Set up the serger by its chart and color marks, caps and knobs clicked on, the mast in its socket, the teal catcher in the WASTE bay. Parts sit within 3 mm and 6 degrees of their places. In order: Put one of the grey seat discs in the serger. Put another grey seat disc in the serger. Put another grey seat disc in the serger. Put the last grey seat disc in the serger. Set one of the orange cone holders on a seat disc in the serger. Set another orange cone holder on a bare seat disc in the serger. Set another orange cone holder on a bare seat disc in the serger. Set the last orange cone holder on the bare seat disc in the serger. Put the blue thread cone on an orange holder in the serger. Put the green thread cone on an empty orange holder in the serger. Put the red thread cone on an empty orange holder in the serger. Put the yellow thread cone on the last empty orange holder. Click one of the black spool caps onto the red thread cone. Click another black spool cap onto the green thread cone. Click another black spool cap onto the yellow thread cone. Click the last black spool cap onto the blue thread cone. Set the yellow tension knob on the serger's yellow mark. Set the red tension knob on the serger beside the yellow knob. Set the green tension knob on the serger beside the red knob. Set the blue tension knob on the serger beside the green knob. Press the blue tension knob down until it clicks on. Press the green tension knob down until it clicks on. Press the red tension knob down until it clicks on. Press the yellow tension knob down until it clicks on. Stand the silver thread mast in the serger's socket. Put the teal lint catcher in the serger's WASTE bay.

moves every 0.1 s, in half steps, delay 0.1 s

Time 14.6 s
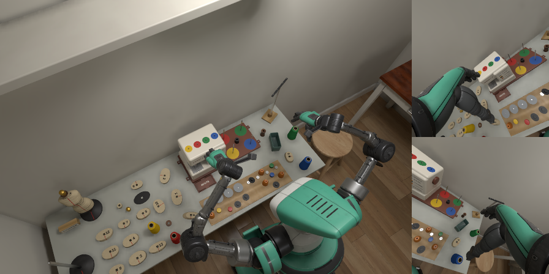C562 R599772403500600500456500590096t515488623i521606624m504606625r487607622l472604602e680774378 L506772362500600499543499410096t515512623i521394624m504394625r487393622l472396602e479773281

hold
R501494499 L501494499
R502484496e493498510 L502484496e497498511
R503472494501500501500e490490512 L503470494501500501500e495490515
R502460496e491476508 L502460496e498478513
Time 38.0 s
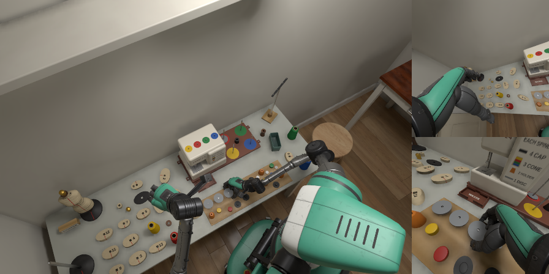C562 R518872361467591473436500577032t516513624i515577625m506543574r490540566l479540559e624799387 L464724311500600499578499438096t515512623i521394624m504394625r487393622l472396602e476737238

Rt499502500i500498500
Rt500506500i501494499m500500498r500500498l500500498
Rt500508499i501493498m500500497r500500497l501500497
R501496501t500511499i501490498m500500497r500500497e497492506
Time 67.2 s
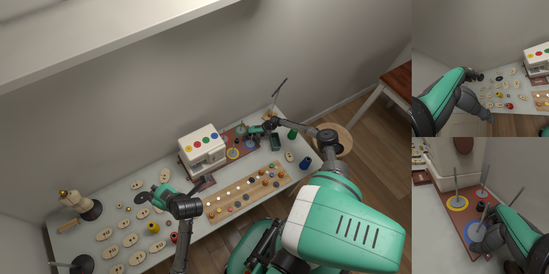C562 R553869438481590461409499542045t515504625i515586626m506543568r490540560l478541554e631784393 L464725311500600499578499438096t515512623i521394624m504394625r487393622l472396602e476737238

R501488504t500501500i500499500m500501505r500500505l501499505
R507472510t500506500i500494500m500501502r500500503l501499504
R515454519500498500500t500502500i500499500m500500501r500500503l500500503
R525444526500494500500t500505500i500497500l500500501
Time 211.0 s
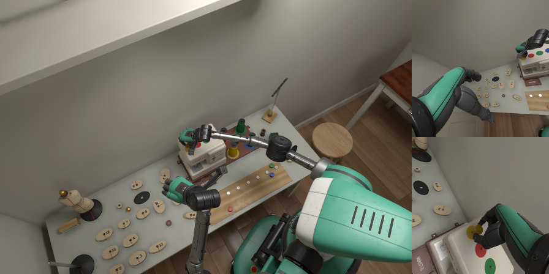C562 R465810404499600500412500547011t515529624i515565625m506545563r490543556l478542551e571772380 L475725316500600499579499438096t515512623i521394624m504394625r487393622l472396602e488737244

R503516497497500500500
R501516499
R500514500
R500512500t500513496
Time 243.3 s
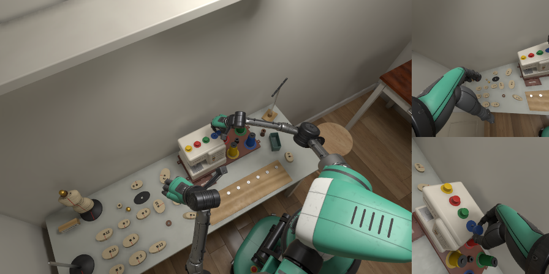C562 R505805420500600499419500558011t515528624i515563625m507545562r490542556l478542551e607780401 L475725316500600499579499438096t515512623i521394624m504394625r487393622l472396602e487738244

R481530509
R494516503
hold
hold
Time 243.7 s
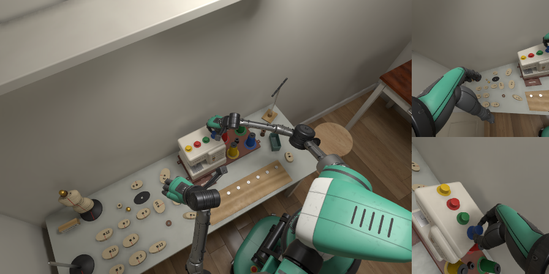C562 R499810422500600500420499560011t515528624i515563625m507545562r490542556l478542551e602781399 L475724316500600499579499438096t515512623i521394624m504394625r487393622l472396602e487737244

hold
hold
R501506501499500499500
R501514501496500496500
R500518500
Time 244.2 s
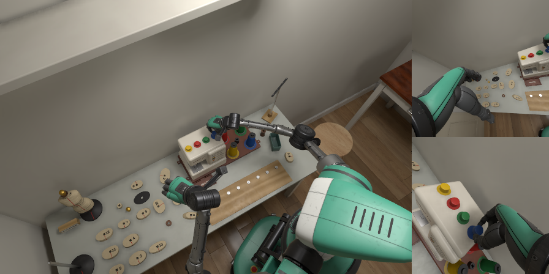C562 R499811422500600500420500560011t515528624i515563625m507545562r490542556l478542551e602781399 L475725316500600499579499438096t515512623i521394624m504394625r487393622l472396602e487737244

R500516500499500499500
R501516499
R501514499
R500508500
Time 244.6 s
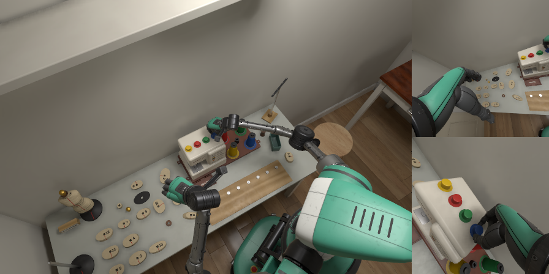C562 R499814422502600498420502560011t515528624i515563625m507545562r490542556l478542551e602782398 L475725316500600499579499438096t515512623i521394624m504394625r487393622l472396602e487738244

hold
hold
hold
R500500500
hold
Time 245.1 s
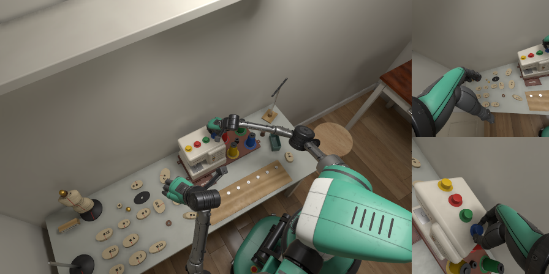C562 R499815422501600499420502560011t515528624i515563625m507545562r490542556l478542551e602783398 L475724316500600499579499438096t515512623i521394624m504394625r487393622l472396602e487738244

hold
hold
R500500500
hold
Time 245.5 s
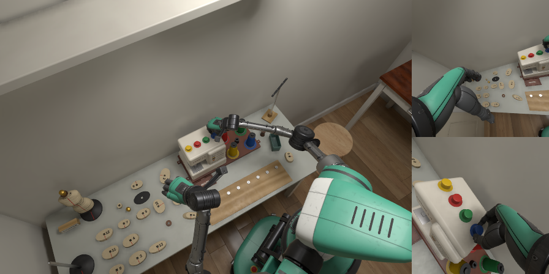C562 R499814422502600499420502560011t515528624i515563625m507545562r490542556l478542551e602783398 L475725316500600499579499438096t515512623i521394624m504394625r487393622l472396602e487738244

hold
hold
Rt501510498i501491498r500501500
Rt500503499i500497499
Rt500499500i500501500r500499500
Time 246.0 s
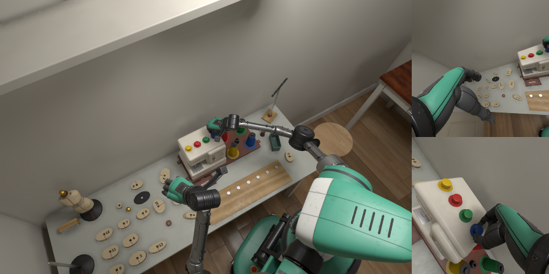C562 R499814422502600499420502560011t515528624i515564625m507545562r490542556l478542551e602783398 L475724316500600499579499438096t515512623i521394624m504394625r487393622l472396602e487738244

Rt500498500r500499500
Rt500498500i500501500
Rt500498500i500502500
Rt500494500i500507500m500499502r500500502l500499501
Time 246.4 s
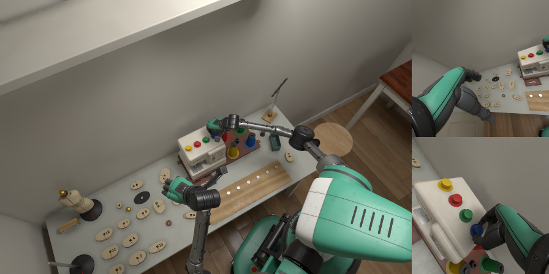C562 R499815422502600499420502560015t515526624i515565625m507545562r490541556l478542551e602783398 L475725316500600499579499438096t515512623i521394624m504394625r487393622l472396602e487738244

Rt500495500i500509500m500499506l500499503
Rt500497500i500508500m500500507r500499506l501498504
Ri500506500m500500506r500499504l500500504
R500494500m500500506l500499503
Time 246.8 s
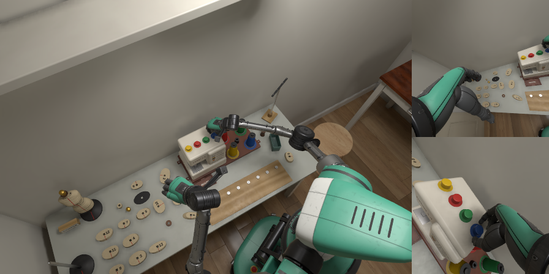C562 R499815422502600499420502560023t515521624i515574625m507544569r490541560l478540554e602783398 L475725316500600499579499438096t515512623i521394624m504394625r487393622l472396602e487737244

R500478500r500500502
R499456501i500498500r500500502l501500502
R496432498503498509500i500497500r500500502l501500502
R497420494507498519500i500497500r500500502
